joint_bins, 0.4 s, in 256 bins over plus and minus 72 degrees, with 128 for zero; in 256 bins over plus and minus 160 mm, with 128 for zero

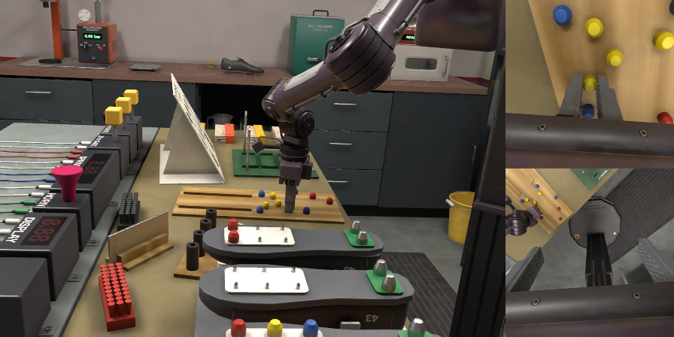R joints 148 11 -101 98 -84 55 174, 376 23 589, 0 0 -100, 0 -100 0, 110. L joints 2 54 -38 101 -61 -42 126, 320 294 21, 0 0 -100, 39 -92 0, 15. Torso joints 938. Base. Camera -238 1269 487, 54 -78 -32, -81 -58 5

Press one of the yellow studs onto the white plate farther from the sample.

128 128 128 128 128 128 128 255 123 139 133 137 127 134 132 0 128 128 128 128
